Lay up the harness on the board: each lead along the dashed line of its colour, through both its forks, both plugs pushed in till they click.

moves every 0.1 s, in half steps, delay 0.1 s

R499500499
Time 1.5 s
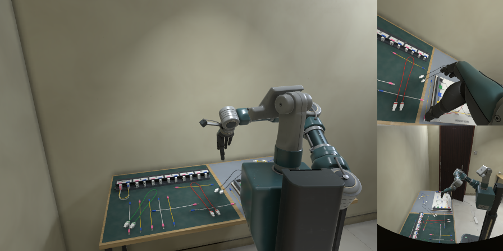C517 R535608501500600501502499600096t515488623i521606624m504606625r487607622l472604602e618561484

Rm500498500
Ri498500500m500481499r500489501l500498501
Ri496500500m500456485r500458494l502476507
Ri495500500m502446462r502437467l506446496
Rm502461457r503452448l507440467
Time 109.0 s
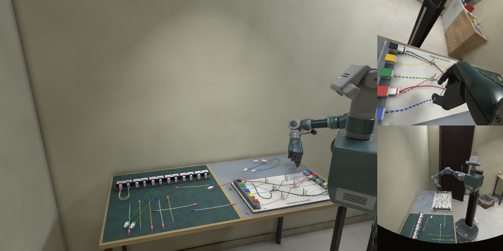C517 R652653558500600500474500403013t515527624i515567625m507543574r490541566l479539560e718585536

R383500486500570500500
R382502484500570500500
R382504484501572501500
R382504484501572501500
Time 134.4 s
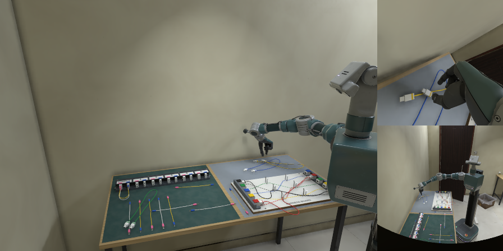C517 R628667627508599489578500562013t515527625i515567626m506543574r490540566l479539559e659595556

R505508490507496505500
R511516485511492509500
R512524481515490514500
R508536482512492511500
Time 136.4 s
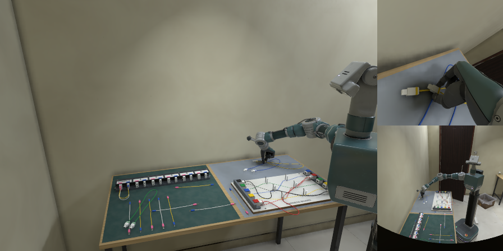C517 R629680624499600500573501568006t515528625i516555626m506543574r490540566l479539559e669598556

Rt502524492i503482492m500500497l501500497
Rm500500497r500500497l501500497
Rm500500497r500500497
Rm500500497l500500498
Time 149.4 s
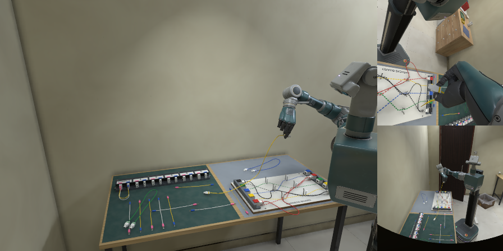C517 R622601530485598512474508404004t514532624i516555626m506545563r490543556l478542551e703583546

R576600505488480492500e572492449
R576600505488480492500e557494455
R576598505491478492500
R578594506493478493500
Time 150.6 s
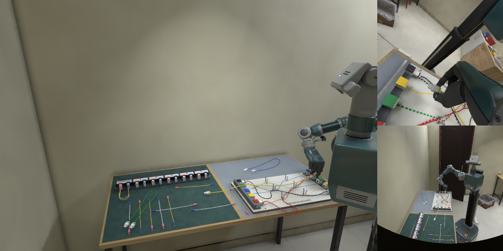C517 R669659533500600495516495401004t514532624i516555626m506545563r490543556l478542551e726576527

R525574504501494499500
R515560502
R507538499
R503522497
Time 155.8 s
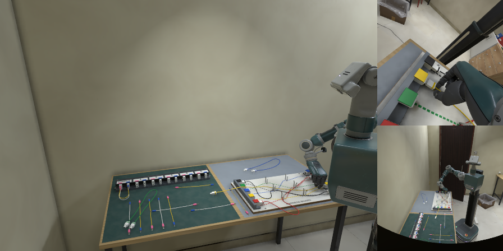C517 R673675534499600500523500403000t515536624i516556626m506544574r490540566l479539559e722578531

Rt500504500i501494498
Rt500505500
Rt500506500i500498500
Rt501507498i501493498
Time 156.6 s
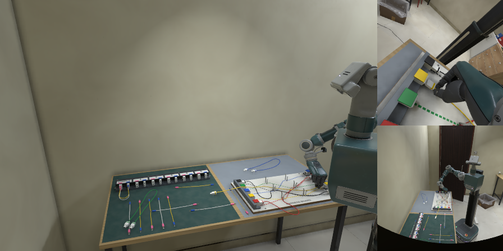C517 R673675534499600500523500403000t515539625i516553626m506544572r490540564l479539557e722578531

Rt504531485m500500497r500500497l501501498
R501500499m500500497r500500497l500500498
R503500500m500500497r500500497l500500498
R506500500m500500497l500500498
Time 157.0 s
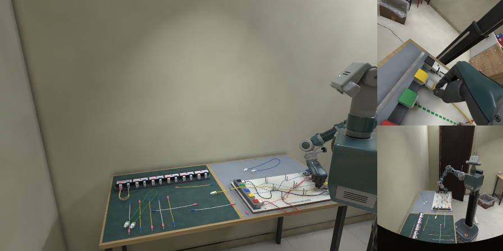C517 R673675534499600500523500403000t515539625i517553626m506544568r490540560l479540554e722578531

R508500501m500500497r500501497l500501498
R514498501m500500497l500501498
R517498501m500501498
R520498501m500501498r500501499l500501499
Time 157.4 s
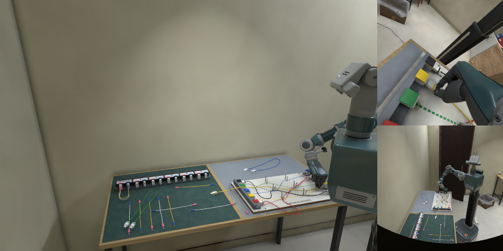C517 R674675535499600500523501403000t515539625i516553626m506544564r490541557l478541552e723578531

R521500503
R523502501r499502499
R518502503
hold
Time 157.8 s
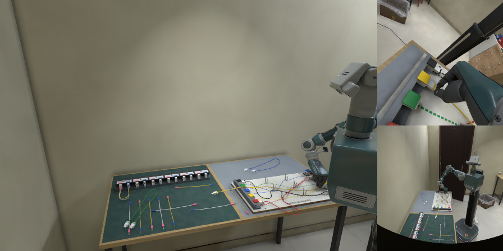C517 R675675535498600500523500403000t515539625i516553626m506545562r490542556l478542551e724577530

Rt504529486
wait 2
R517502504
R518502505
R521504506
Ri506470485
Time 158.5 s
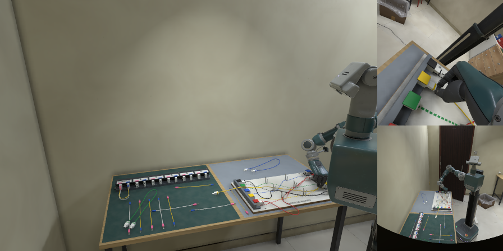C517 R676675535498600500523500403000t514542624i516553626m506545562r490543556l478542551e724577529

R513502502t503518492i504479491m500499503r500499502l500499501
R504502502t502500498i501498498m500498507r500499504l501499503
R500502500t502487500i499511499m500500508r501497507l501497506
R496500498t502485500i499514499m500501507r500498507l501498507
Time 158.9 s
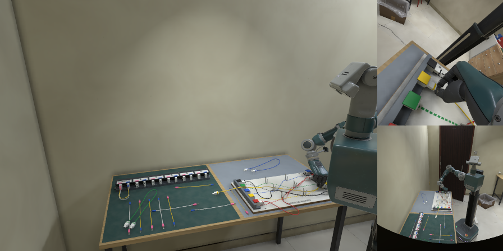C517 R676675535498600500523500403000t513541624i516554626m506544566r490542558l478541552e724577530

Rt502484501i499513499m500500505
Rt500494500i499509499r500500502l500500502
R498488494t500499500i500502500r500500502l500500501
R497478497t500502500i500498501e508504491
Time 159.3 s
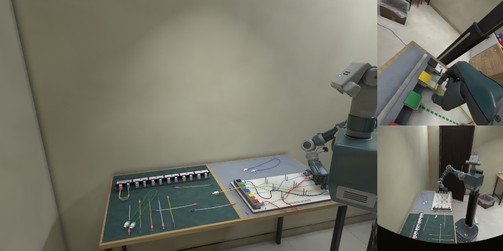C517 R676675535499600500523500403015t516526624i515567625m507544573r490540565l479539559e724577530

R490456498500508500500
R480436499499520499500
R462422496500536497500
R442422495500550494500
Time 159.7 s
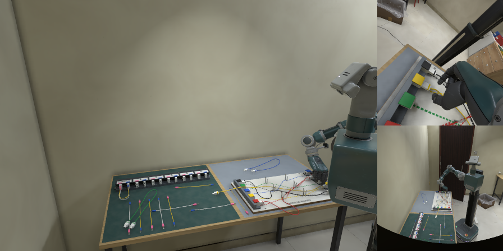C517 R673667535499600500517500401013t516527624i515567625m507543574r490540566l479539560e726576527

R424432495502560493500
R409450497501566492500
R398472497499568493500
R388488495499568493500
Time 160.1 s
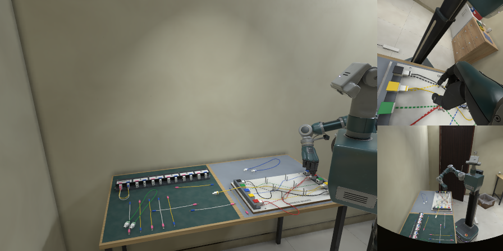C517 R660653535504600501478501402013t516527624i515567625m507543574r490540566l479539560e727576526

R384498496501568492500
R381502496499566490500
R380502494498566491500
R378504496499568493500
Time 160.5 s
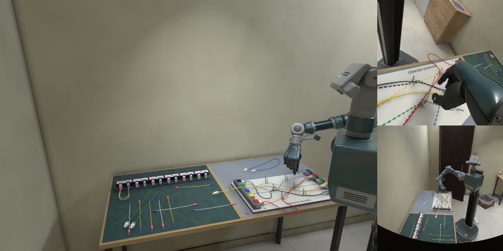C517 R637652534510599496436504423013t516527624i515567625m507543574r490540566l479539560e719580534

R381504496499568493500
R383504494499568493500
R386502495502568496500
R388504495503568497500e434524537
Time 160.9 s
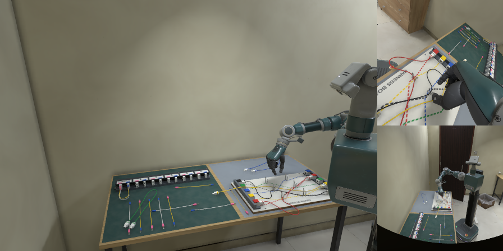C517 R616652534512599490411506454013t516527624i515567625m507543574r490540566l479539560e708586544

R394502495504568499500e429518534
R398502494506566500500
R401504494508566501500
R401504494508568501500
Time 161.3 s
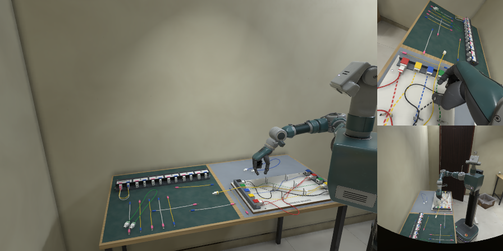C517 R592652533508599485401509505013t516527624i515567625m507543574r490540566l479539560e693591551

R401502494508570501500
R401502494511568501500
R403502493511568501500
R404502494513568499500e357528493
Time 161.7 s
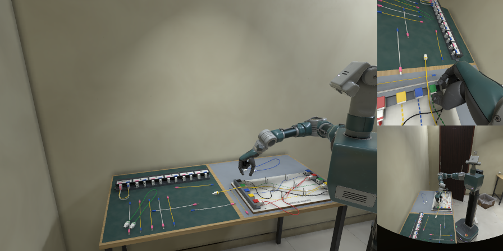C517 R572653533502599487414508550013t516527624i515567625m507543574r490540566l479539560e671598555

R408508493511568498500e355522481
R411514493511568498500
R418526492510568496500
R425536494509566495500
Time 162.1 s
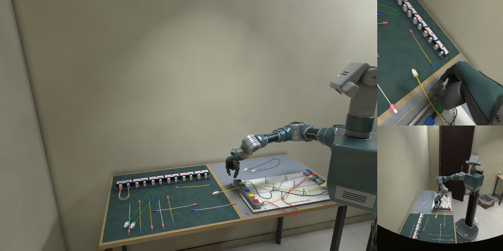C517 R553654532498600494446504584013t516527624i515567625m507543574r490540566l479539560e642603552

R435546493507564496500
R444550494507560496500
R461542495506546498500e428522446
R475528496504530499500
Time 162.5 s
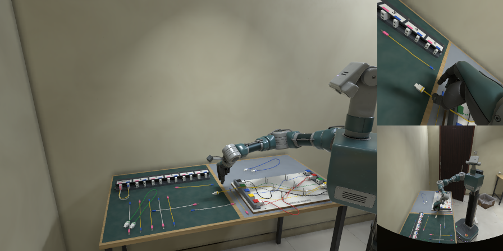C517 R539663532499600498489501599013t516527624i515567625m507543574r490540566l479539560e619610541

R490512498
R499504499500504500500
hold
hold
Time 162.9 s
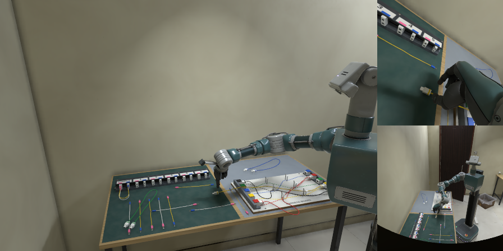C517 R535667532500600500502500600013t516527624i515567625m507543574r490540566l479539560e613612536

hold
R497500497502500496500
R493502495501500492500
R486506496500500482500
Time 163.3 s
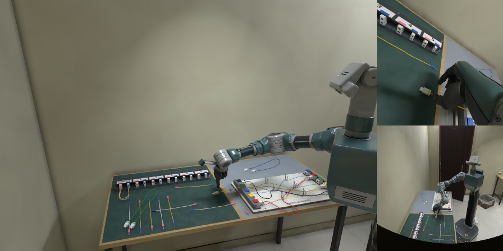C517 R535667532501600500503500600013t516527624i515567625m507543574r490540566l479539560e613612536

R482510497500500473500
R479514497499500469500
R483520496500502470500
R495530497500502479500
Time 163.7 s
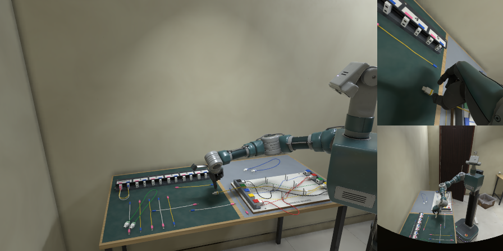C517 R532669532520598499503500600013t516527624i515567625m507543574r490540566l479539560e604611528

R504538496501500489500
R511538498
R511532498
R507522499
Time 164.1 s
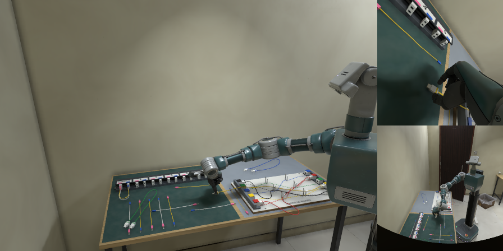C517 R533677531527596499503500600013t516527624i515567625m507543574r490540566l479539560e600613523

R503512497
R500504497
hold
R503500497t499503500i500495500
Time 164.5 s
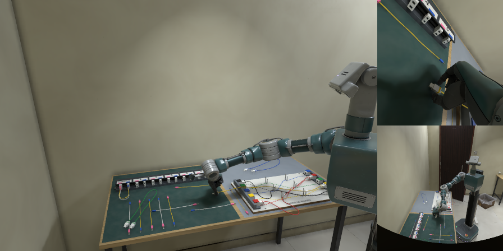C517 R533679531527596499503500600013t516527624i515567625m507543574r490540566l479539560e600615522

hold
Rt499503500i500495500
Rt500503500i500495500
Rt500503500i500495500
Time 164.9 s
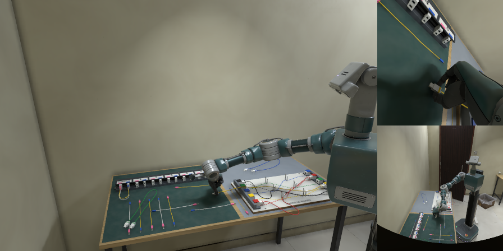C517 R534679531527596499503500600007t515530624i515561626m507543574r490540566l479539560e601615522

Rt501503500i501494500
Ri501496499
Rt501509497i502490496m500500498r500501498l500501498
Rt502517494i503484493m500500497r500500497l501500497
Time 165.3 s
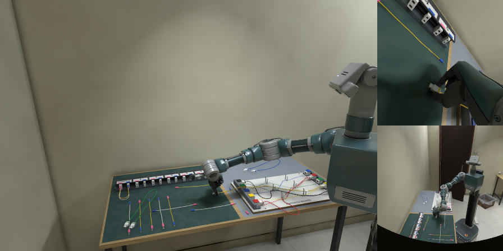C517 R534679531527596499503500600004t515531625i516558626m507543574r490540566l479539560e601615522

Rt502519494i503483493m500500497r500500497l501501497
Rm500500497r500500497l501501497
Ri502483493m500500497r500500497
Rm500500497r500500497l500500498
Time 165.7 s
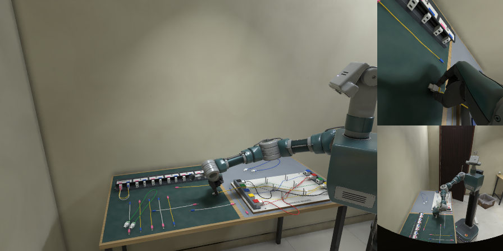C517 R534679531527596499503500600002t515533624i517557625m507544570r490540563l479540556e601615522

Rm500500497r500500497l500500498
hold
Rt502518494m500500497r500501497l500501498
hold
hold
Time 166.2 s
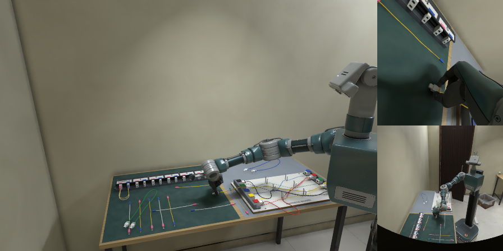C517 R534679531527596499503500600003t515533624i516557625m507544566r490540558l479541553e601615522

Rm500501498r500501499l500501499
R503500497
hold
Rt503518494r499501499
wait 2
